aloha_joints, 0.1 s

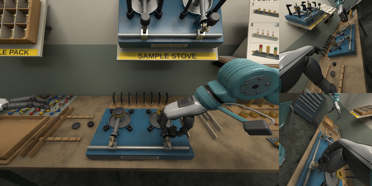R joints 114 55 -79 130 105 -64 3, 402 -107 166, 0 0 -100, 27 96 0, 25, tips 16 24 125, 22 64 126, 4 64 125. L joints 123 105 -88 118 124 -66 -35, 410 385 186, 18 -19 -96, -65 72 -26, 96, tips 16 36 106, 21 -130 107, 4 -130 108. Torso joints 186. Base. Head 0 33. Camera 212 0 438, 84 0 -54, 0 -100 0
[2.143, 1.830, -1.529, 2.051, 2.169, -1.159, -0.617, 1.00, 0.016, 0.036, 0.106, 0.021, -0.130, 0.107, 0.004, -0.130, 0.108, 1.990, 0.953, -1.384, 2.261, 1.830, -1.113, 0.049, 0.26, 0.016, 0.024, 0.125, 0.022, 0.064, 0.126, 0.004, 0.064, 0.125, 0.186, 0.000, 0.000, 0.000, 0.000, 0.571]

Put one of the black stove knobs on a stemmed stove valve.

[2.143, 1.831, -1.530, 2.050, 2.170, -1.158, -0.618, 1.00, 0.015, 0.036, 0.107, 0.021, -0.129, 0.107, 0.004, -0.130, 0.108, 1.979, 0.954, -1.386, 2.262, 1.826, -1.103, 0.041, 0.10, 0.016, 0.036, 0.122, 0.021, 0.056, 0.124, 0.005, 0.059, 0.124, 0.186, 0.000, 0.000, 0.000, -0.002, 0.572]
